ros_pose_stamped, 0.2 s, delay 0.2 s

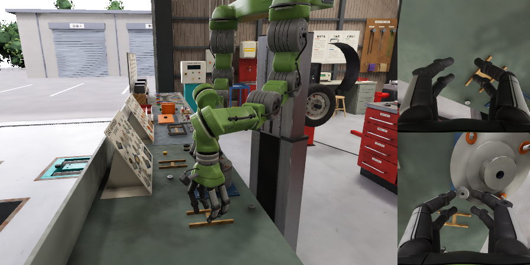R 374 117 128, 0 -1 -100, -98 19 0, 27, tips 18 -21 146, 18 22 146, -18 21 146, -18 -22 147. L 514 355 100, -1 0 -100, 18 -98 0, 37, tips 19 27 146, 18 -26 147, -18 -26 147, -18 27 146. Base. Camera 863 918 519, -48 -83 -28, -87 50 -1
right_pose: {position: {x: 0.3738, y: 0.1165, z: 0.1283}, orientation: {x: 0.637, y: -0.771, z: 0.002, w: 0.004}}
right_gripper: {position: 0.0273}
right_thumb: {thumb_x: 0.0184, thumb_y: -0.0215, thumb_z: 0.1464}
right_index: {index_x: 0.0184, index_y: 0.0218, index_z: 0.1464}
right_middle: {middle_x: -0.0184, middle_y: 0.0214, middle_z: 0.1465}
right_ring: {ring_x: -0.0184, ring_y: -0.0217, ring_z: 0.1470}
left_pose: {position: {x: 0.5138, y: 0.3546, z: 0.0998}, orientation: {x: 0.996, y: 0.089, z: -0.003, w: 0.001}}
left_gripper: {position: 0.0372}
left_thumb: {thumb_x: 0.0186, thumb_y: 0.0270, thumb_z: 0.1464}
left_index: {index_x: 0.0184, index_y: -0.0263, index_z: 0.1467}
left_middle: {middle_x: -0.0184, middle_y: -0.0265, middle_z: 0.1465}
left_ring: {ring_x: -0.0184, ring_y: 0.0267, ring_z: 0.1463}
base: {forward: 0.0000, left: 0.0000, turn_left: 0.000}

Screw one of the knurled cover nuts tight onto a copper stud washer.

right_pose: {position: {x: 0.3747, y: 0.1163, z: 0.1260}, orientation: {x: 0.637, y: -0.771, z: 0.001, w: 0.000}}
right_thumb: {thumb_x: 0.0184, thumb_y: -0.0217, thumb_z: 0.1464}
right_index: {index_x: 0.0184, index_y: 0.0215, index_z: 0.1467}
right_middle: {middle_x: -0.0184, middle_y: 0.0210, middle_z: 0.1470}
right_ring: {ring_x: -0.0184, ring_y: -0.0221, ring_z: 0.1471}
left_pose: {position: {x: 0.5142, y: 0.3549, z: 0.0995}, orientation: {x: 0.996, y: 0.089, z: -0.003, w: 0.001}}
left_gripper: {position: 0.0375}
left_thumb: {thumb_x: 0.0187, thumb_y: 0.0268, thumb_z: 0.1464}
left_index: {index_x: 0.0184, index_y: -0.0269, index_z: 0.1465}
left_middle: {middle_x: -0.0184, middle_y: -0.0266, middle_z: 0.1465}
left_ring: {ring_x: -0.0184, ring_y: 0.0268, ring_z: 0.1462}
